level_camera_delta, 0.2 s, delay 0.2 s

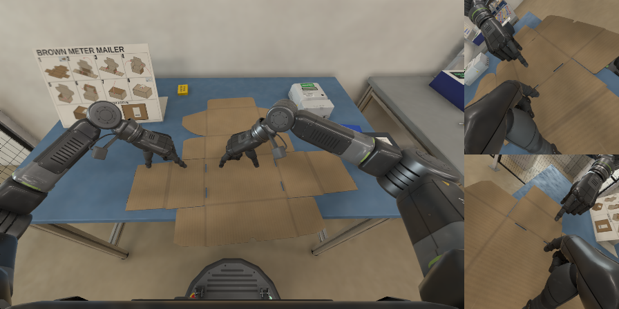R 22 487 344, 0 100 0, -100 0 0, 72, tips 15 -13 123, 16 105 123, 6 44 75, -10 40 66, -22 39 60. L -216 486 342, 0 100 0, -100 0 0, 72, tips 15 12 123, 15 -106 124, 6 -44 74, -10 -39 68, -21 -38 62. Base. Head 0 50. Camera 1401, 0 78 62, 100 0 0

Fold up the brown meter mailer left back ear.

R512499495500499502491t500510502i499488502m500499501r500500500l500500500 L499499507500500499496t500495501i500505501m500500500r500499499l500500498
